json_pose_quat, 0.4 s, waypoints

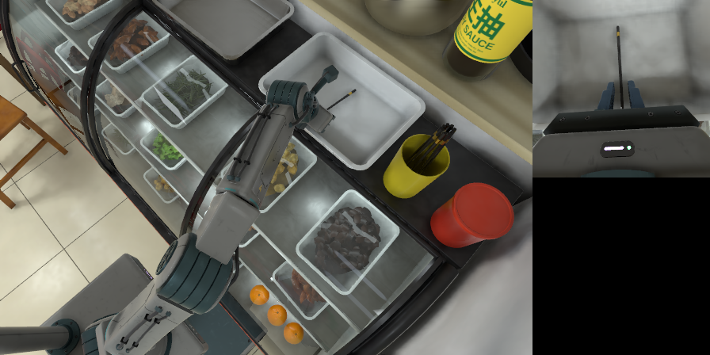R 755 51 52, 56 1 -83, 0 -100 -1, 24. Camera 333 -207 790, 26 29 -92, 72 -70 -1
{"arm": {"position": [0.755, 0.051, 0.052], "rotation": [0.004, -0.956, 0.000, -0.293], "gripper": 0.024}}

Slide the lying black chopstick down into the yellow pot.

{"arm": {"position": [0.754, 0.050, 0.059], "rotation": [-0.002, -0.954, 0.003, -0.301], "gripper": 0.000}}
